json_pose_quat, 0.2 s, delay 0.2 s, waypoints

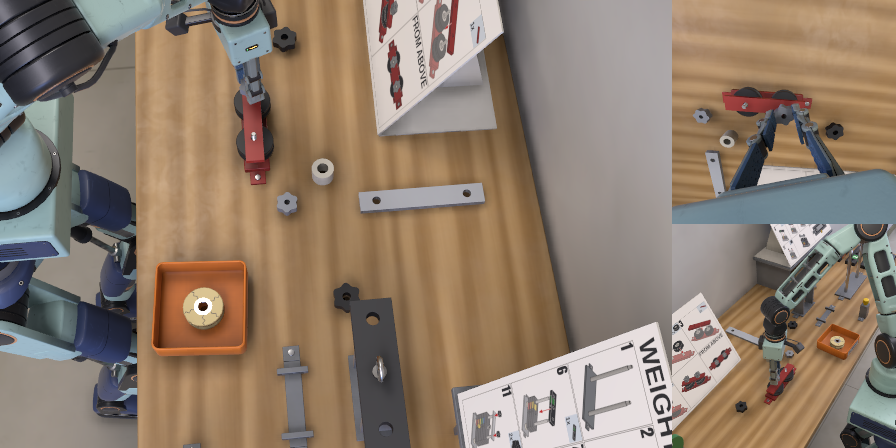R 375 139 87, 2 0 -100, -33 94 0, 29. Base. Camera 426 -569 1183, 5 39 -92, 100 -10 1
{"arm": {"position": [0.375, 0.139, 0.087], "rotation": [0.008, -0.169, 0.986, 0.001], "gripper": 0.029}, "base": [0.000, 0.000, 0.000]}

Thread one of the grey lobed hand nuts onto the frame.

{"arm": {"position": [0.375, 0.139, 0.081], "gripper": 0.019}, "base": [0.000, 0.000, 0.001]}
